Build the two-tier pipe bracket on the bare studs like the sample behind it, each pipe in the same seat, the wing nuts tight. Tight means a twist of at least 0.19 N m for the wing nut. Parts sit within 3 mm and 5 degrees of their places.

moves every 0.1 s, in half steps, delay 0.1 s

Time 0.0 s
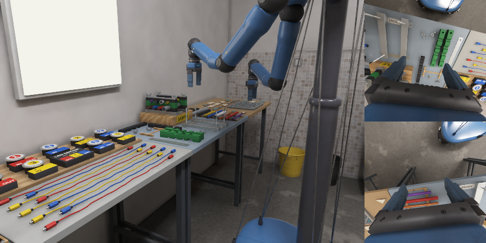C514 R621575701500600500449500414094e634539625 L518545641500600500449500414094e553510573

hold
B501499500
B504496500
R500500500 L500500500 B509493500
B514489499
B517485499
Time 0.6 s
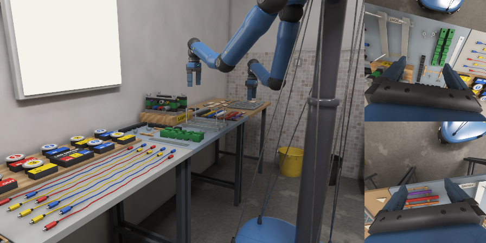C514 R620574704500600500449500414094e633539629 L517544644500600500449500414094e551510577

B521482499
B524479499
B527477499
B530475499
B532473498
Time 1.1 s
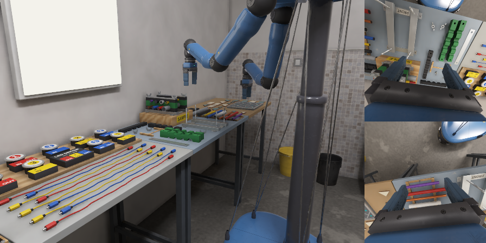C514 R614575722500600500449500414094e627539647 L511544662500600500449500414094e545510594

B533472498
B534471499
B535471499
B535470498
B534471498
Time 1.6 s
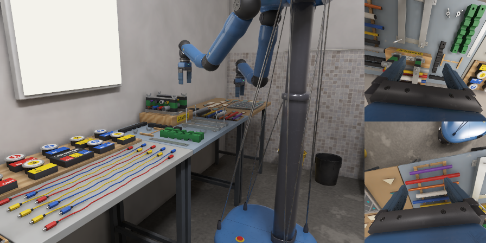C514 R607575746500600500448500414094e620539670 L504545687500600500448500414094e537510619

B533472499
B531474499
B530475498
B527477498
B524480499
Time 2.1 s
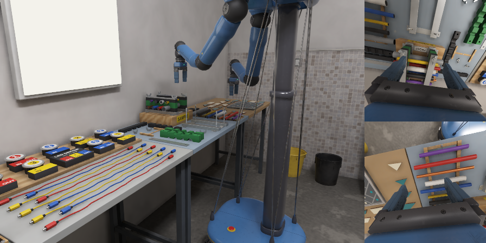C514 R600575767500600500448500415094e613539691 L497545709500600500448500415094e530510640

B520483500
B517486499
B513489499
B508493500
B504496500
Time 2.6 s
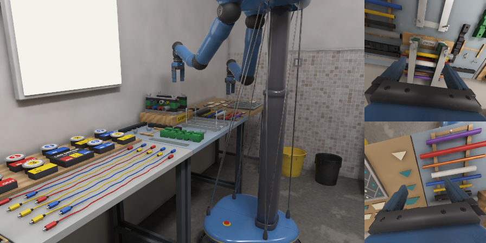C514 R597575778500600499448500415094e610539702 L494545720500600500448500415094e527510651

hold
hold
hold
hold
hold
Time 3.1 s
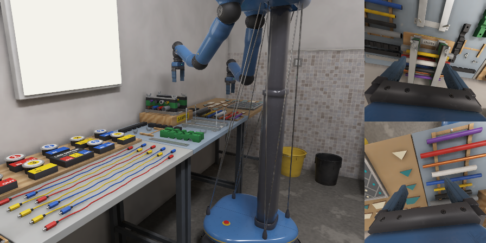C514 R597575778500600500448500415094e610539702 L494544720500600500448500415094e527510651

L497502501500500500460
L485506490500500500460
L470512475500500500460
L452518457
L438526442500500500460
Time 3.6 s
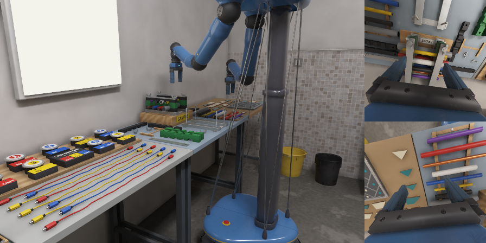C514 R597575778500600500448500415094e610539702 L487547715500600500448500415077e524512648

L436532433500500500460
L441532426
L451534420
L461534414
L472534411
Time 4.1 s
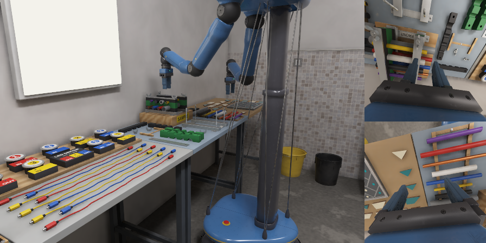C514 R597575778500600500448500415094e610539702 L472557694500600500448500415037e520521634

L480540413
L490560429
L497580446
L500590462
L500594470
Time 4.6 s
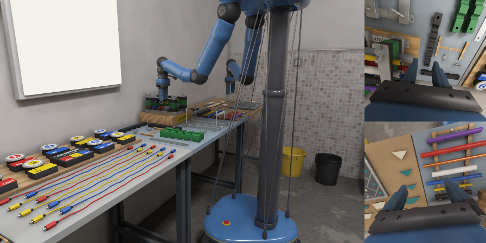C514 R597575778500600500448500415094e610539702 L470575676500600500448500415037e525530621

L501596471
L502594474
L504592479
L503588486
L501570494
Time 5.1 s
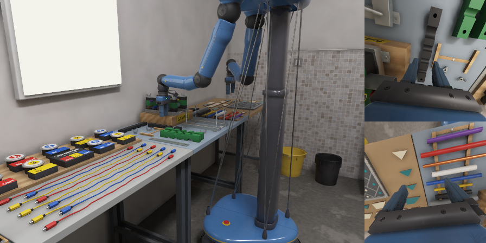C514 R597575778500600500448500415094e610539702 L470601670500600500448500415037e528532616

L498546499
L500520500
hold
hold
hold
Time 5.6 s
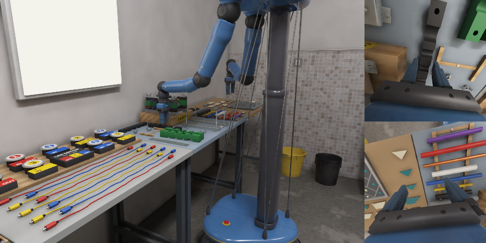C514 R597575778500600500448500415094e610539702 L470607670500600500448500415037e527532617

L500500500
L500510500500502500500
L500524500
L500534500
L500536500
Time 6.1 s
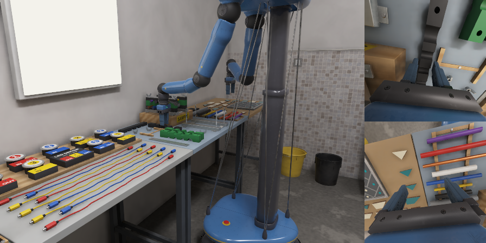C514 R597575778500600500448500415094e610539702 L470612670500600500447500415037e526531618

L500526500
L501510498
hold
hold
L500500500500500500463
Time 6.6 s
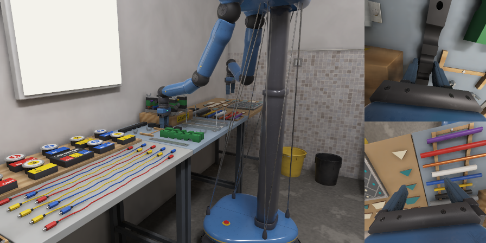C514 R597575778500600500448500415094e610539702 L470615670500600500447500415037e526531618

hold
hold
hold
hold
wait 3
L507482495
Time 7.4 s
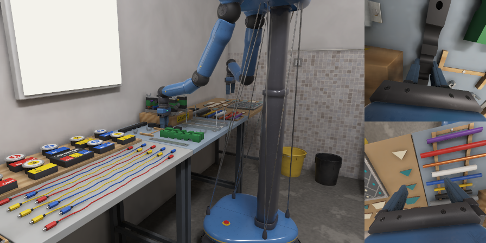C514 R597575778500600500448500415094e610539702 L470616670500600500447500415030e526531618

L518462491
L540446485
L562436476
L575432474
L579432478
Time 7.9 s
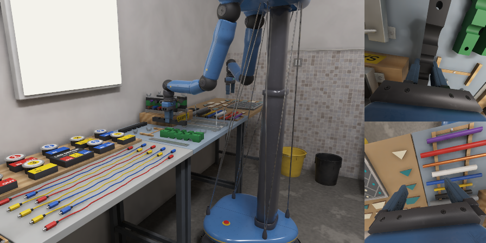C514 R597575778500600500448500415094e610539702 L483601665500600500447500415030e539537608

L584438485
L590444493
L592448501
L595452509
L594454520500498500500
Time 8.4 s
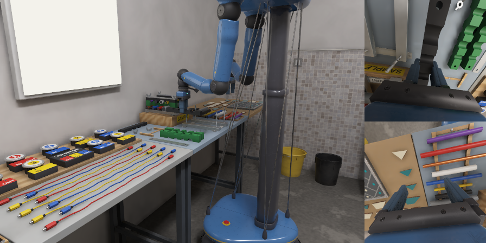C514 R597575778500600500448500415094e610539702 L507585664500600500447500415030e551541598

L592460528
L588476535
L579494539
L556510531
L531520518
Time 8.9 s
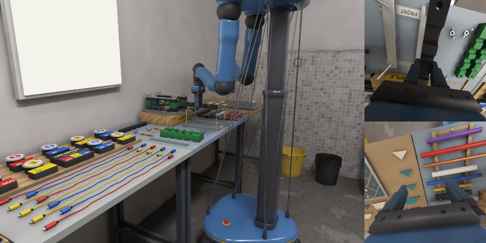C514 R597575778500600500448500415094e610539702 L529581672499600500448499415030e554541598

L513514509501500498500
hold
hold
hold
L500504500
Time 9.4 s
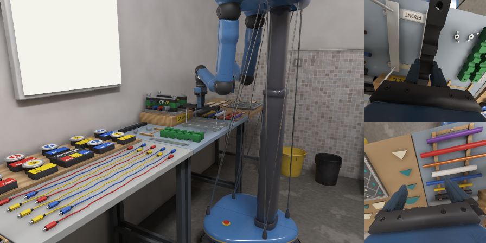C514 R597575778500600500448500415094e610539702 L530583673500600500448500415030e554541599

L500512500
L501520498
L501526498
L500542500
L500556500
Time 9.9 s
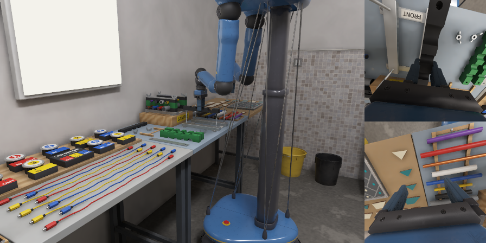C514 R597575778500600500448500415094e610539702 L530590673500600500448500415030e554541598

L500564500
L500566500
L500560500
L500552500
L500536500
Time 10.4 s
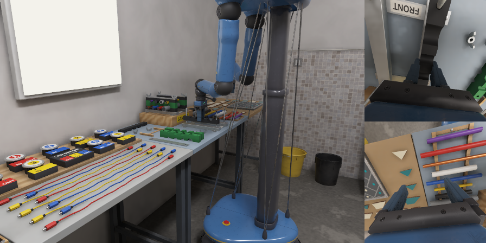C514 R597575778500600500448500415094e610539702 L530608673500600500448500415030e554541597

L500522500500500500512
L500510500
hold
hold
hold
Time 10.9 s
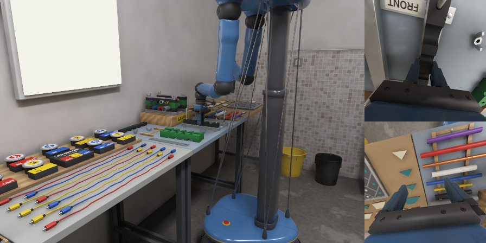C514 R597575778500600500448500415094e610539702 L530611673500600500448500415042e554541598

hold
hold
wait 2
R478502502500488500460 L500478500
R453504507500474500460 L499456497
R427506514500460500460 L487442486
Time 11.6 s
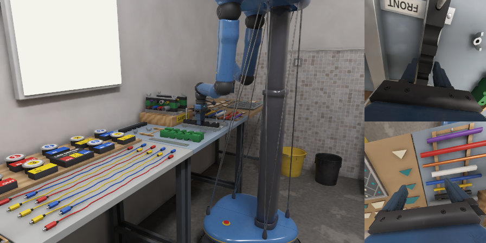C514 R594575778500600500453500412094e608538704 L530607673500600500448500415042e554541597

R408508517500448500500 L469434473
R398508519500442500460 L450438458
R396508518500440500500 L437450444
R395508520501440503500 L431454437
R396510518501440503500 L433456438
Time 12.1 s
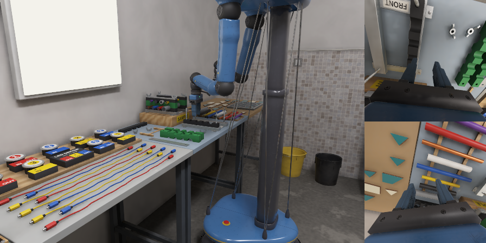C514 R568578783501600499503499400040e598534713 L518591663500600500448500415042e555541592

R396510518502440501500 L434456441
R395508520502442501500 L438460442
R395508520499442502500 L451470456
R395508520499440502500 L466480471
R398508519502442501500 L482488486
